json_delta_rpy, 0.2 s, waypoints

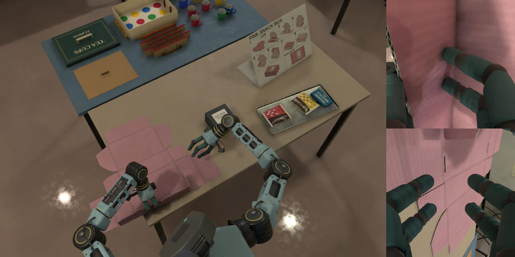R 525 -231 853, 0 81 -59, 0 59 81, 34, tips 19 -25 131, 19 26 131, -19 25 131, -19 -25 131. L 406 52 790, -39 1 -92, 92 1 -39, 0, tips 19 -2 128, 19 -16 129, -19 -17 129, -19 -3 125. Base. Camera -121 79 2224, 47 -22 -85, -46 -89 -2

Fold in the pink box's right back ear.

{"right": {"position": {"x": 53.1, "y": -21.5, "z": -11.4}, "rotation": {"roll": -3.2, "pitch": -0.2, "yaw": -0.5}, "index": {"index_x": 0.0, "index_y": 0.5, "index_z": 0.0}, "middle": {"middle_x": 0.0, "middle_y": 0.1, "middle_z": -0.1}, "ring": {"ring_x": 0.0, "ring_y": 0.7, "ring_z": 0.0}}, "left": {"position": {"x": -0.8, "y": 0.2, "z": -3.9}, "rotation": {"roll": 0.0, "pitch": 0.4, "yaw": -0.1}, "thumb": {"thumb_x": -0.1, "thumb_y": -14.6, "thumb_z": -10.2}, "index": {"index_x": 0.0, "index_y": 26.6, "index_z": -13.5}, "middle": {"middle_x": 0.0, "middle_y": 22.4, "middle_z": -10.3}, "ring": {"ring_x": 0.0, "ring_y": -18.2, "ring_z": -13.6}}, "base": {"forward": 0.1, "left": -0.1, "turn_left": 0.0}}
